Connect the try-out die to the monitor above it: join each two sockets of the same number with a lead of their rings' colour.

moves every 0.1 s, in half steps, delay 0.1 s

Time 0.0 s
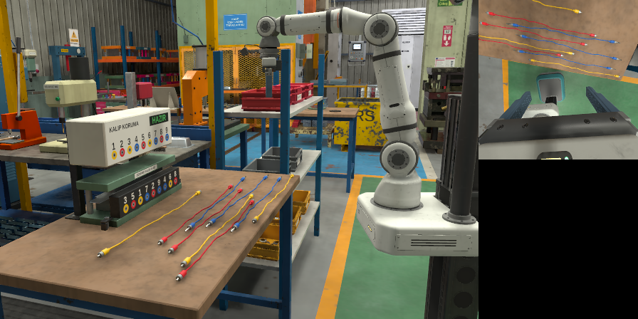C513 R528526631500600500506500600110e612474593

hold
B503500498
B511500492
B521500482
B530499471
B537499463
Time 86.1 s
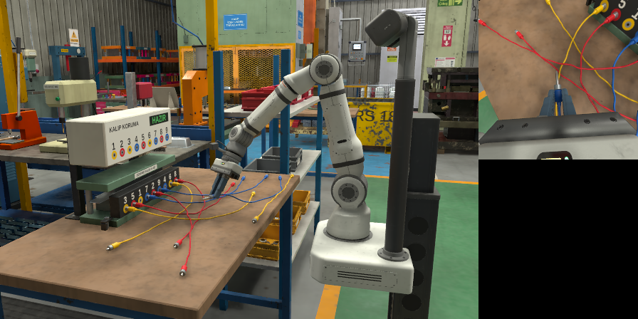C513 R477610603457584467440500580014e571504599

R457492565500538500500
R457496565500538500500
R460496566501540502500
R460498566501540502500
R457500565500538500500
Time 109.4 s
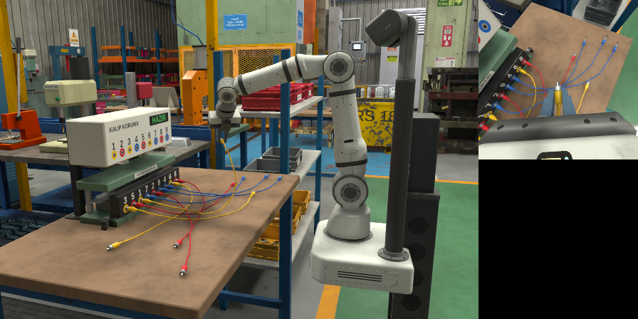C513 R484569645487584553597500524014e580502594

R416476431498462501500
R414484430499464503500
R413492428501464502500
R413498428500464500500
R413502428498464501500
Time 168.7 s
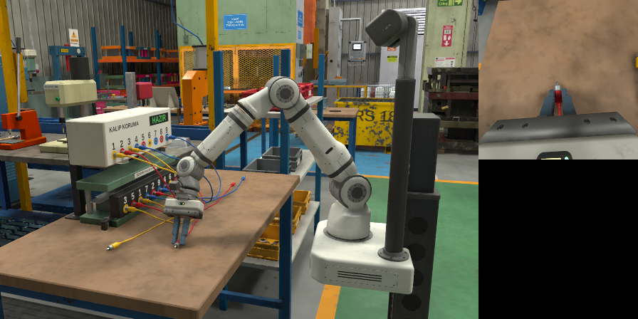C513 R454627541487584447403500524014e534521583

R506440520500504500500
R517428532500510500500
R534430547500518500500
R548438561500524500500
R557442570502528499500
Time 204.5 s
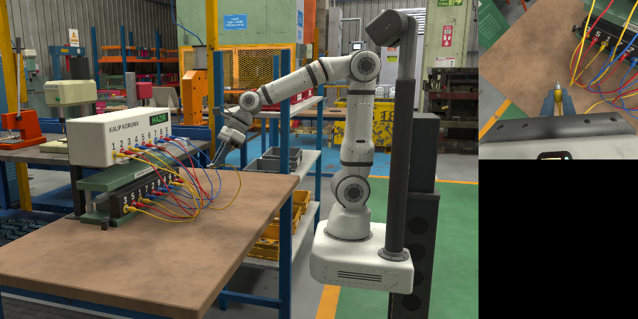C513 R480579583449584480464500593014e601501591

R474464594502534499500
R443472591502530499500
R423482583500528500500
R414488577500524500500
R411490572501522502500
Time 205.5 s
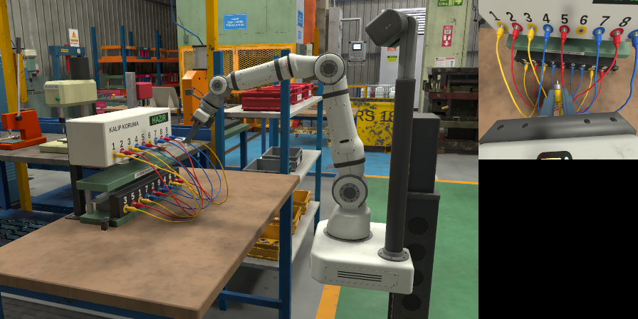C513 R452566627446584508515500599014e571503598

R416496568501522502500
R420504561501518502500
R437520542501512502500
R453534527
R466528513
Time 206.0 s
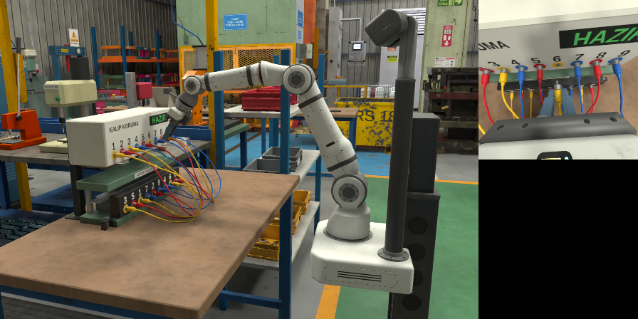C513 R432565643449584516531500595014e549512606

R472516509
R483508504
R494502502
R500498500
hold
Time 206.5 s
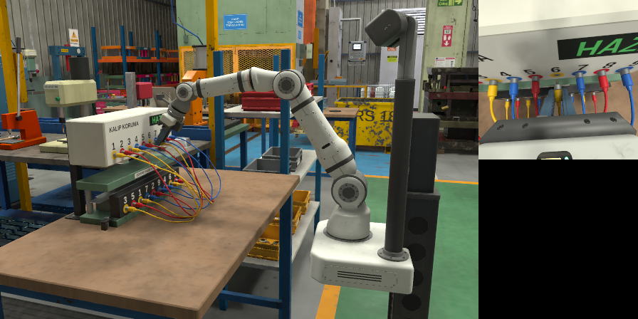C513 R424571646448584517532500595014e543516608

hold
R492500503500502500500
R484500506
R483502507
R484500506
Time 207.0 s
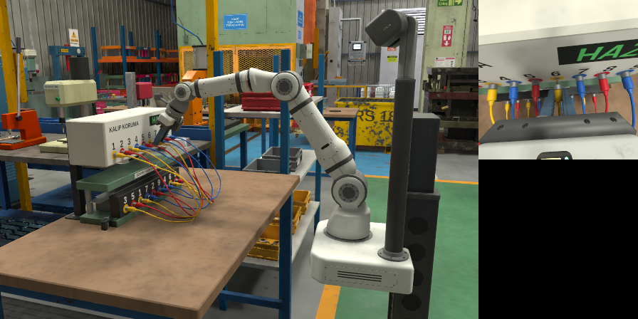C513 R422571647448584518533500594014e541517608

R484498506
R483500507
R478500507
R477500508
R481500508
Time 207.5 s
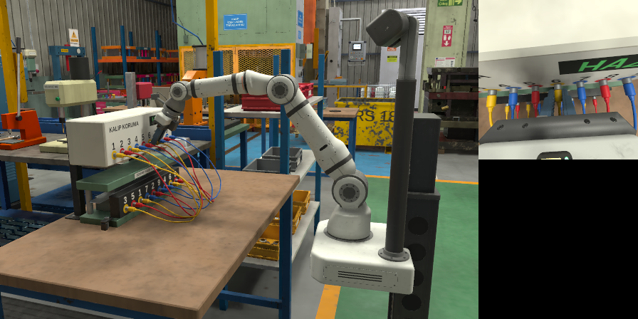C513 R420571648449584517533500594014e537520609

hold
R491500504
R497500502
R500500500
R504500499
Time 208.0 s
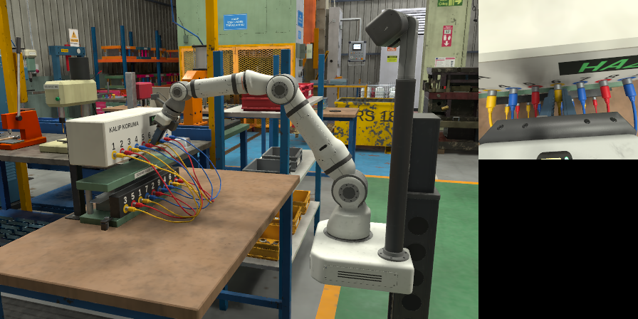C513 R419571648449584518533500594014e537520609

hold
hold
R504500499499500498512
hold
hold
hold
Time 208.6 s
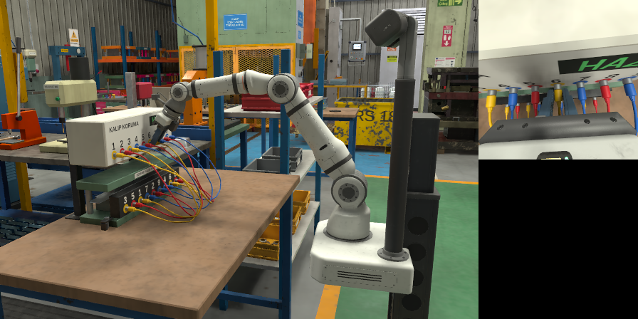C513 R420571648448584518533500594022e538519609

R502496499
R511484495
R523470492
R535454488
R544444483501500497540
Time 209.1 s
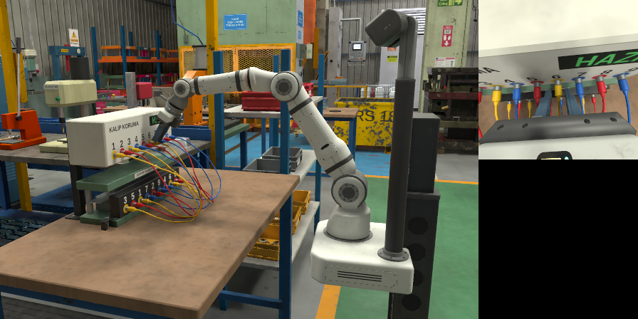C513 R422568647448584518533500594026e541517608

R554436476499500496540
R563432468498500494540
R568432464497500492540
R569432463496500491537
R566436465496500491500
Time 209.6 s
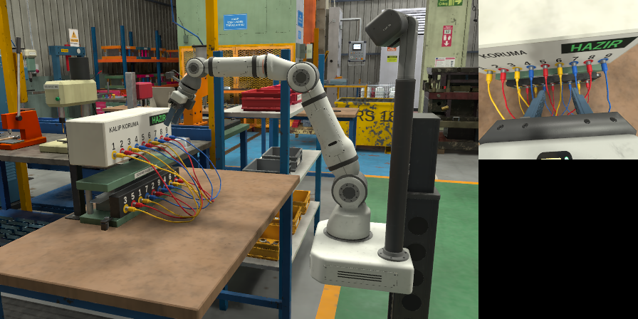C513 R439550639452586517533500594056e554510603

R560440467496500491500
R545454474497500492500
R529470483498500494500
R514486493
R505496497
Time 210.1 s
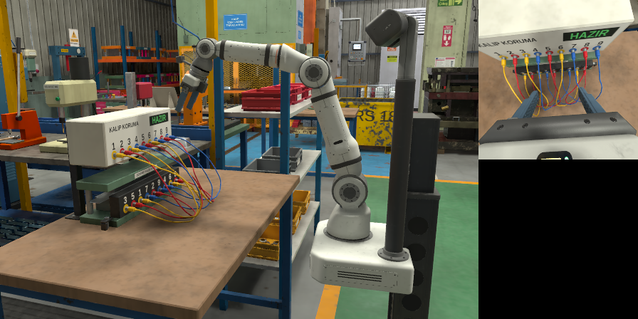C513 R451537632458590515533500594080e563506600

hold
hold
hold
hold
hold
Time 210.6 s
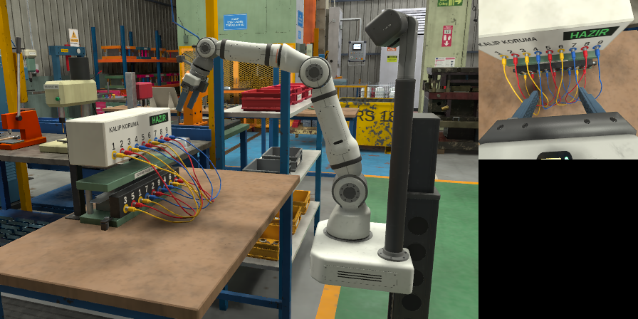C513 R451537632458590514533500594080e563506600

hold
hold
hold
hold
hold
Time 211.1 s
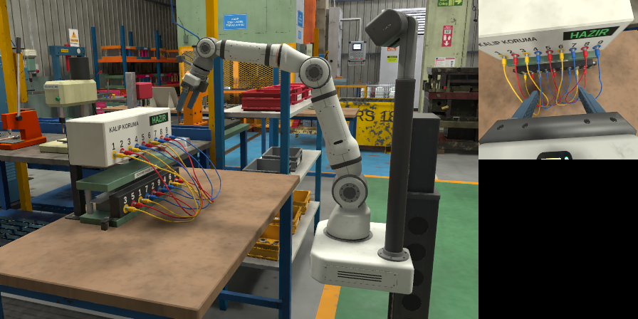C513 R451537632458590514533500594080e563506600

done
